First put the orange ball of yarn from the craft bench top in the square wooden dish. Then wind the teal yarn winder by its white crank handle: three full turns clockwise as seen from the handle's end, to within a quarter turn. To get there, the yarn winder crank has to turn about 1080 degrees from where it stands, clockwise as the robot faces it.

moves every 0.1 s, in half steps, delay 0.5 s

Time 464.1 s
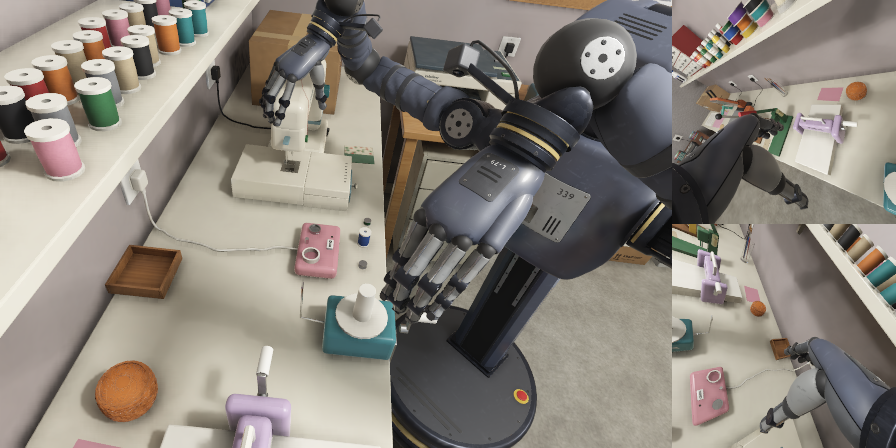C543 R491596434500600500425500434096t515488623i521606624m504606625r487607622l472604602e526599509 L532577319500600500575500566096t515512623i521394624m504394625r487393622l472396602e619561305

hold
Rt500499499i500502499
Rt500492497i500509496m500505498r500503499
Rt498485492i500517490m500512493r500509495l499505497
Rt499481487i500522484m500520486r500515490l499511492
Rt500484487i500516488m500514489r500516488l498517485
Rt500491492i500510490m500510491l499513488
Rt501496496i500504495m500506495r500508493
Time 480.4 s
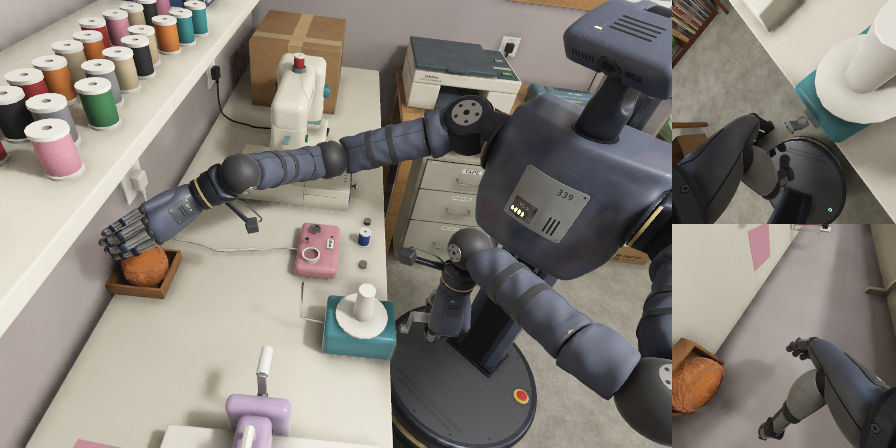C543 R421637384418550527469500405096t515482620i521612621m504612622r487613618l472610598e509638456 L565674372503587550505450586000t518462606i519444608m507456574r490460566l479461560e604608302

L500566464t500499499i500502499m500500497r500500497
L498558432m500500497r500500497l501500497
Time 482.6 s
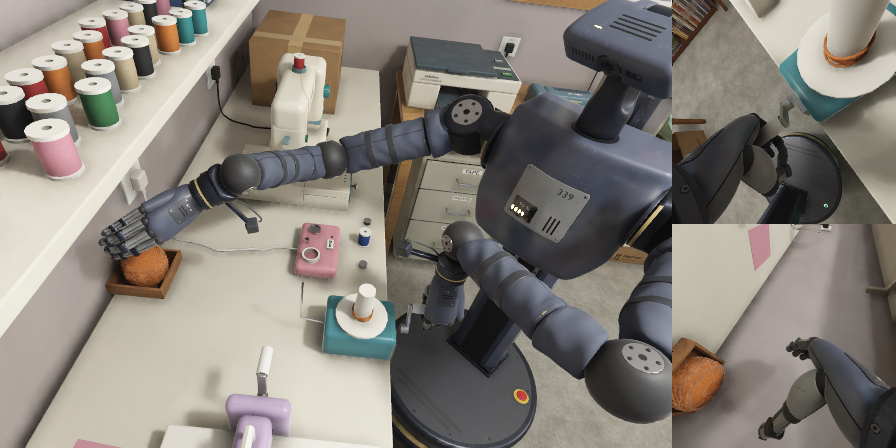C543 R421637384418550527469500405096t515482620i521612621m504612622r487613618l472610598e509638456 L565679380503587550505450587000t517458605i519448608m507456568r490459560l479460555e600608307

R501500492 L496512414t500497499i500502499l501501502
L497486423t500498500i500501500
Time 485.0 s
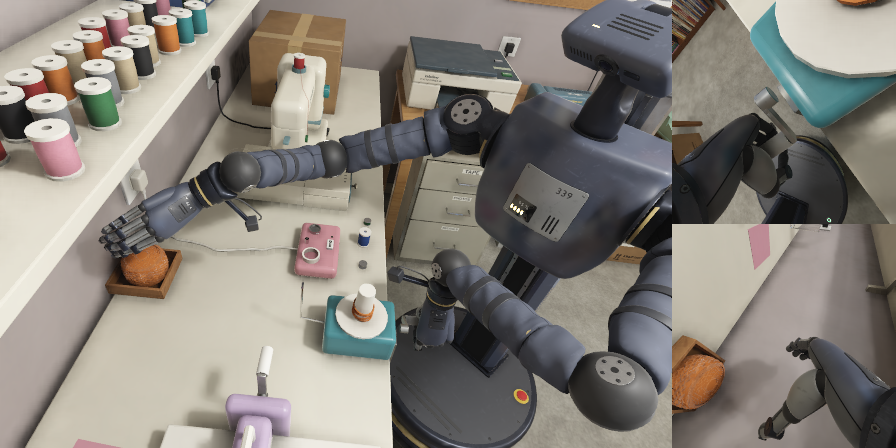C543 R421637385418550527469500405096t515482620i521612621m504612622r487613618l472610598e509638456 L565696374503587548505451587000t517460606i520448608m506456566r490458558l478459553e600619307

R501500498 L499424489
L499424515t501496498i501503498m500500498r500499499l500499499e496456499
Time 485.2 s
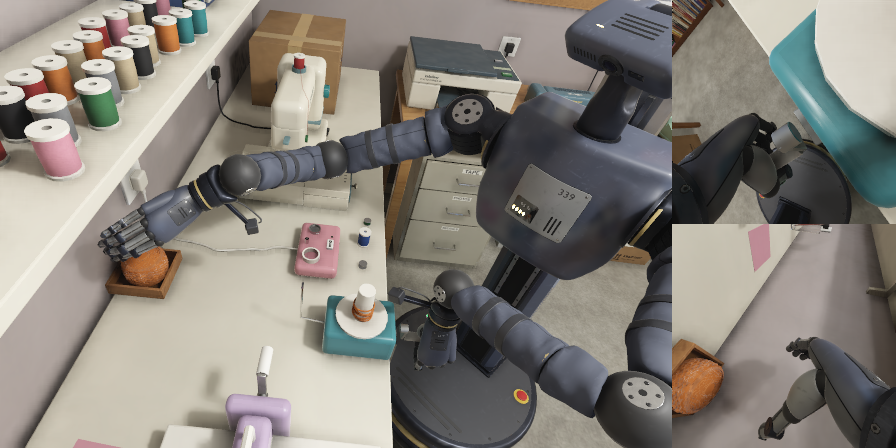C543 R421637384418550527469500405096t515482620i521612621m504612622r487613618l472610598e509638456 L565697365503587550504450587000t517459605i520448607m506456567r490459559l479460554e606618302

L501434540t501498499i500502499m500500498e477460511
L501446558i500502499m500500499r500500499
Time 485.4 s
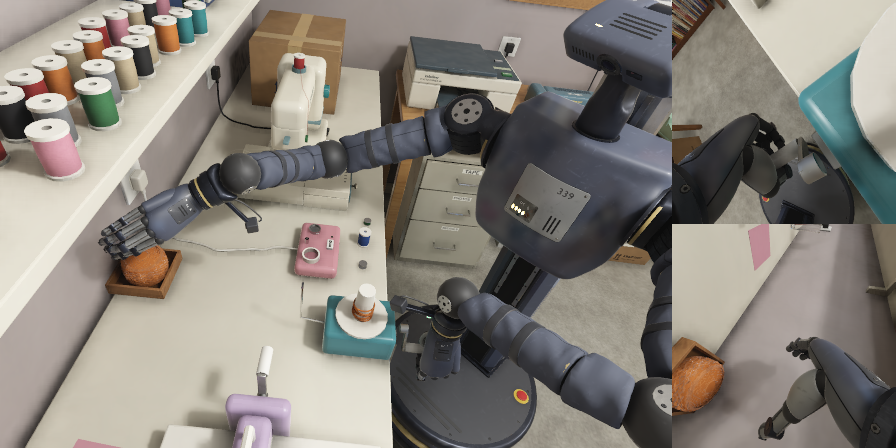C543 R421637385418550527469500405096t515482620i521612621m504612622r487613618l472610598e509638456 L564693358503587550505450587000t517460605i520448607m506456567r490459560l479460554e611615298

L504468563m500500501r500501500l500501501
L503488560t500499500r500501501
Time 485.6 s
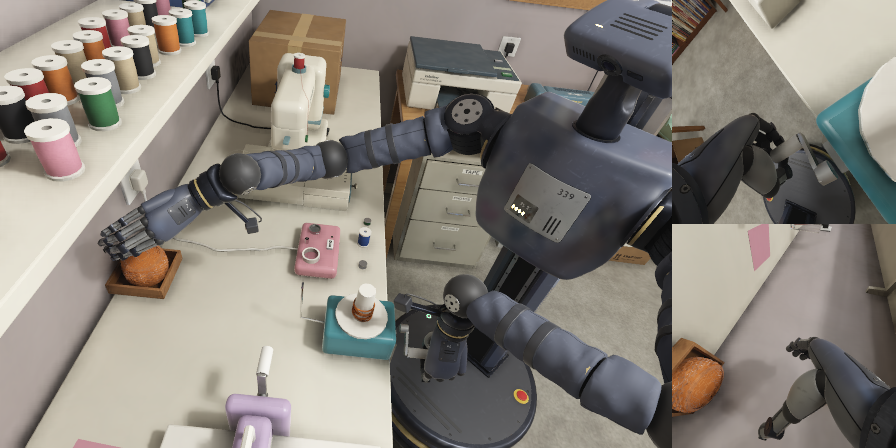C543 R421637384418550527469500405096t515482620i521612621m504612622r487613618l472610598e509638456 L564683355502587550505450586000t517460606i520448607m506456568r490459560l479460554e615608295

L502504549i500502499m500500501
L502510532m500500501
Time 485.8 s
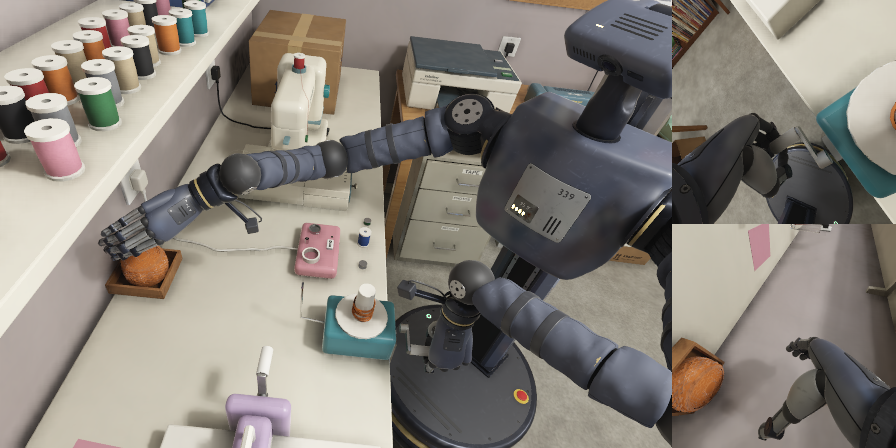C543 R421637384418550527469500405096t515482620i521612621m504612622r487613618l472610598e509638456 L564677357502587550505450586000t517459605i520447608m506456567r490458560l479459554e614606295

L502508513
hold
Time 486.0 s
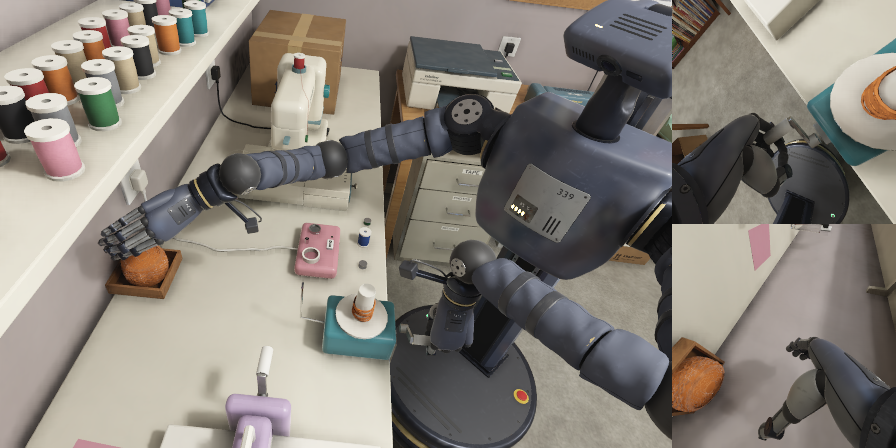C543 R421637384418550527469500405096t515482620i521612621m504612622r487613618l472610598e509638456 L564672364502587550505450587000t517459605i520447608m506456566r490458559l478459553e610602297

L500500500
hold
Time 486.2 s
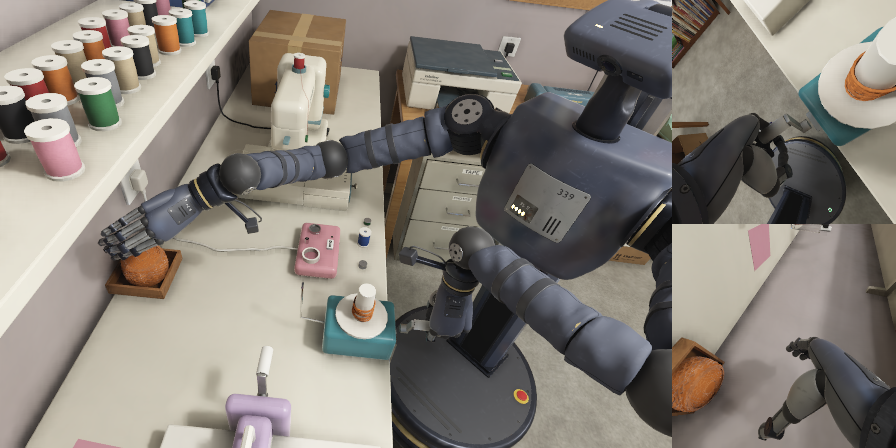C543 R421637384418550527469500405096t515482620i521612621m504612622r487613618l472610598e509638456 L565671370503587550505450587000t517459606i520447608m506456567r490459560l478460554e606602300

L502500501i500501500
L516500497t500507508i498493509m500500502r500500502l501500501
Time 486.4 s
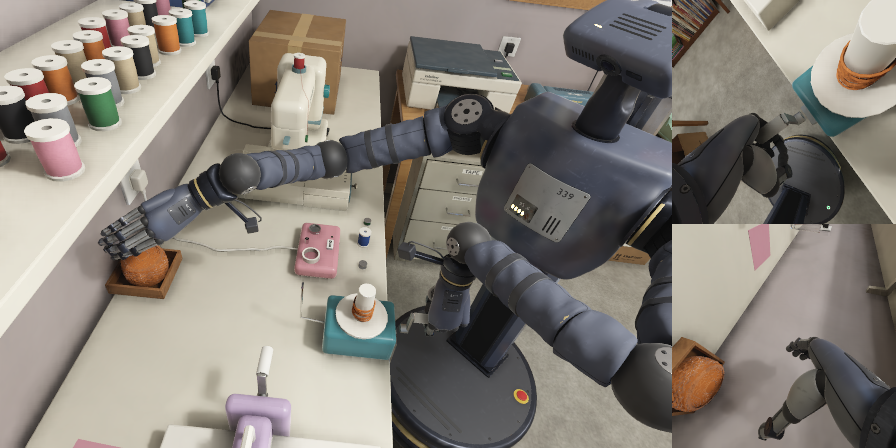C543 R421637385418550527469500405096t515482620i521612621m504612622r487613618l472610598e509638456 L565673373503587550505450587000t517459606i519447608m506456568r490459560l478460555e604603302

L530498493t499527518i496472518m500501504r500501504l501501503
L543488487t498539517i496460515m500500505r500501505l500501504
L548476483t499536509i498465506m500500504r500501503l500500504
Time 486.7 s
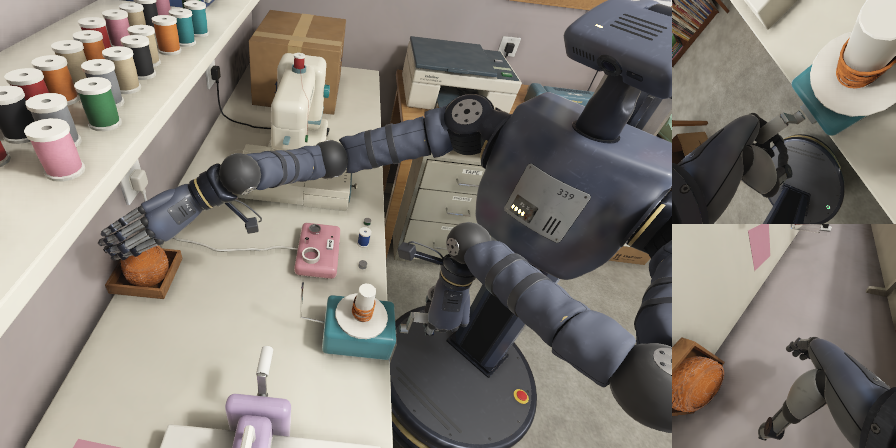C543 R421637384418550527469500405096t515482620i521612621m504612622r487613618l472610598e509638456 L565673373503587550505450586000t517459606i519447608m506456568r490459560l478460555e603603303

L548462476t499521501i500481500r500500502l500500502
L545450473t499509499e546462469
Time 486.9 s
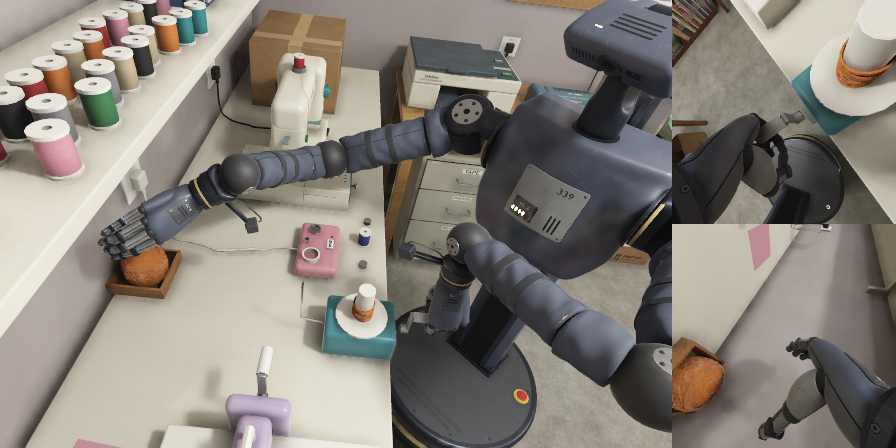C543 R421637384418550527469500405096t515482620i521612621m504612622r487613618l472610598e509638456 L565673373503587550505450586000t517459606i519447609m506456568r490459560l478460555e603603303

L538444475i500499500m500500501e545456473
L531448479t500501500
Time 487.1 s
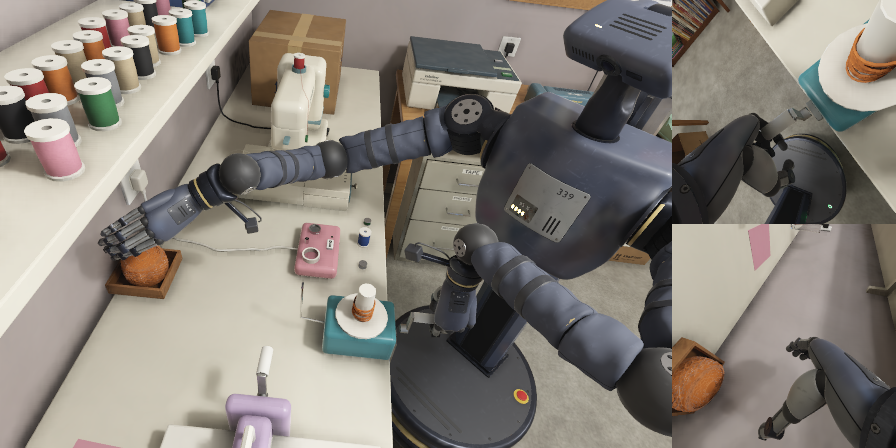C543 R421637384418550527469500405096t515482620i521612621m504612622r487613618l472610598e509638456 L569672372503587550505450586019t517476620i516428624m506457571r490460563l479461557e605603301

L520462484
L512476489
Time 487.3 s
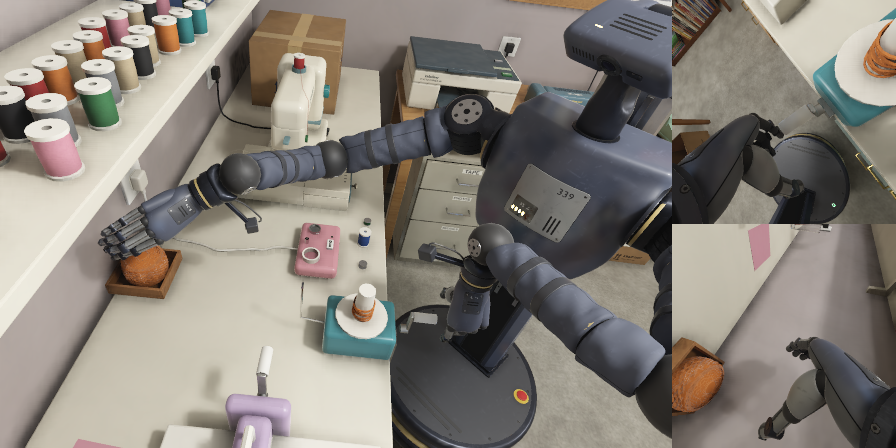C543 R421637384418550527469500405096t515482620i521612621m504612622r487613618l472610598e509638456 L574669370503587550505450586054t516500625i515404626m506456573r490460565l479461559e608602299

L506488496
hold
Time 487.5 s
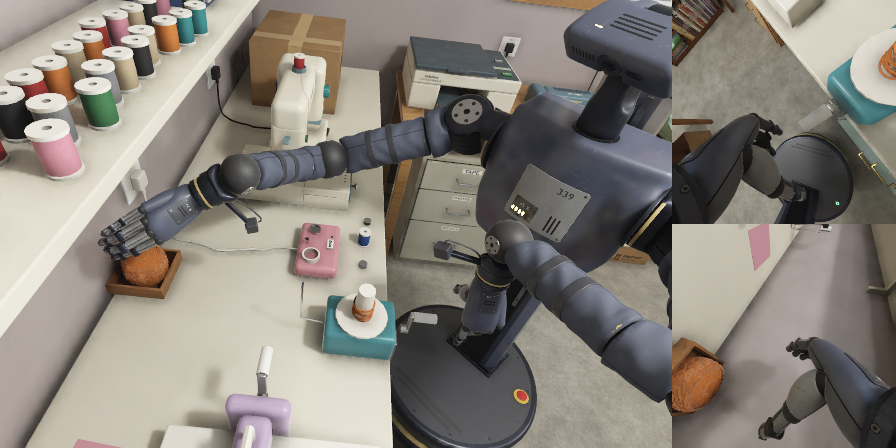C543 R421637384418550527469500405096t515482620i521612621m504612622r487613618l472610598e509638456 L579663367502587550505450586061t515504624i515401626m506456574r490460566l479461559e613598295

hold
hold
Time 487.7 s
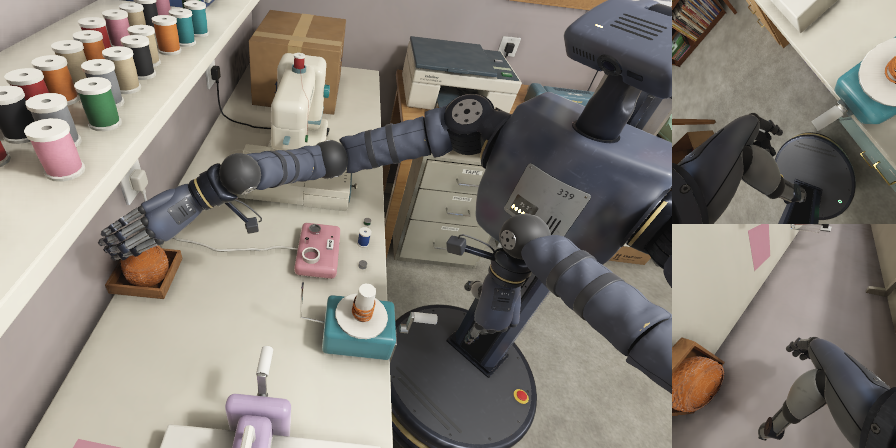C543 R421637384418550527469500405096t515482620i521612621m504612622r487613618l472610598e509638456 L582658364502587550505450587061t515505624i515401626m506456574r490460566l479461560e618594293

hold
hold
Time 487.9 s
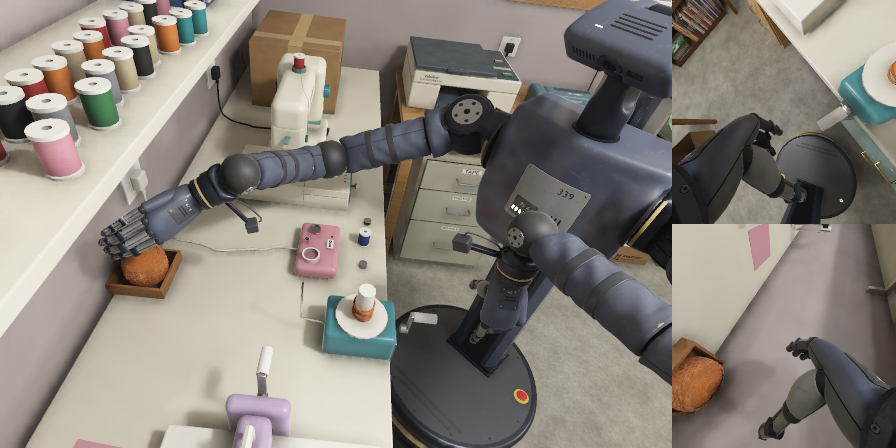C543 R421637384418550527469500405096t515482620i521612621m504612622r487613618l472610598e509638456 L583656363503587550505450586061t515505624i515401626m506456574r490460566l479461560e620592292

hold
hold
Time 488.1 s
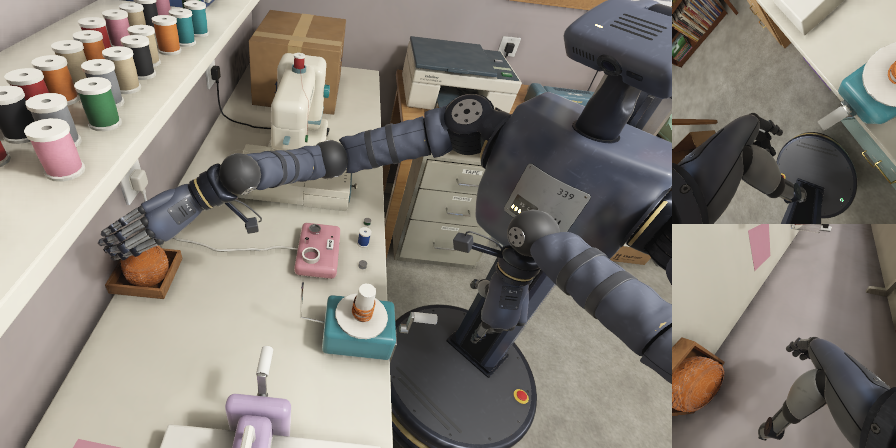C543 R421637384418550527469500405096t515482620i521612621m504612622r487613618l472610598e509638456 L583656363503587550505450586061t515505624i515401626m506456574r490460566l479461560e620592292

hold
hold
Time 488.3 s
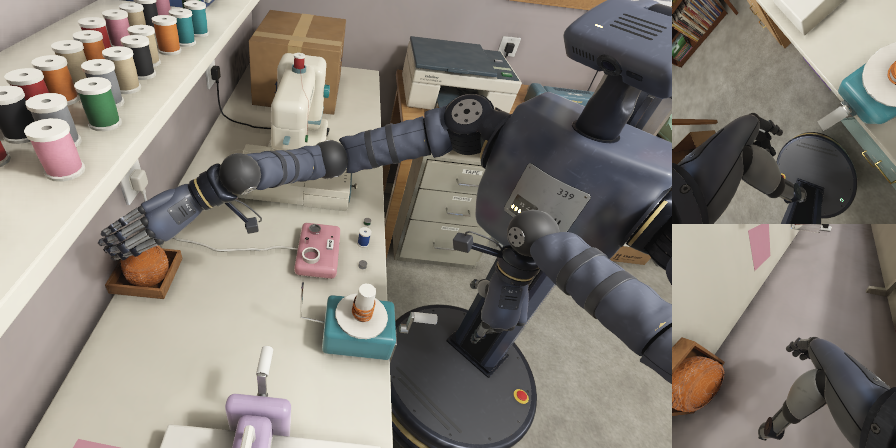C543 R421637384418550527469500405096t515482620i521612621m504612622r487613618l472610598e509638456 L583656363503587550505450586061t515505624i515401626m506456574r490460566l479461560e620592292

hold
hold
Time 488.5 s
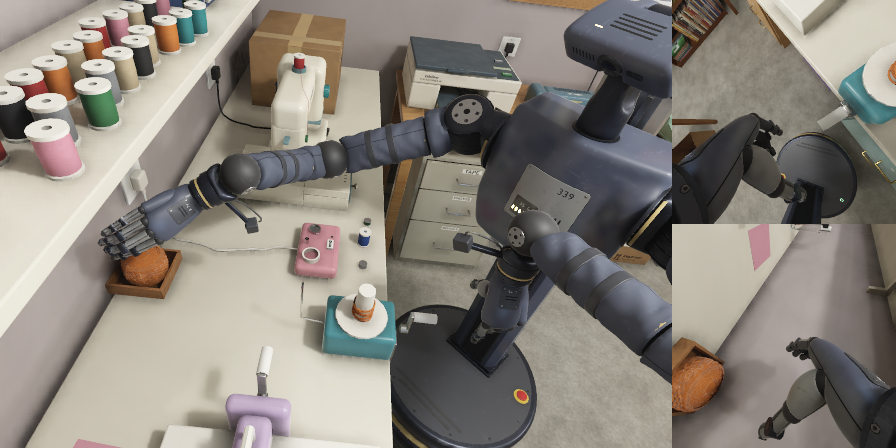C543 R421637384418550527469500405096t515482620i521612621m504612622r487613618l472610598e509638456 L583656363503587550505450586061t515505624i515401626m506456574r490460566l479461560e620592292

hold
hold
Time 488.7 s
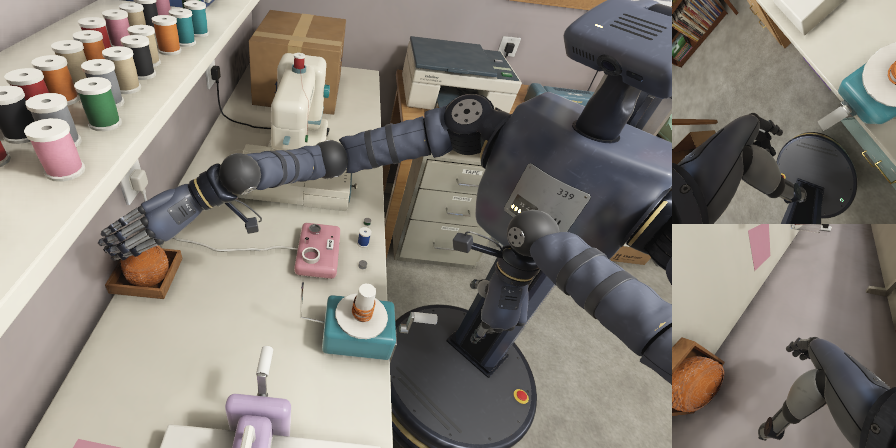C543 R421637384418550527469500405096t515482620i521612621m504612622r487613618l472610598e509638456 L583656363503587550505450586061t515505624i515401626m506456574r490460566l479461560e620592292

done
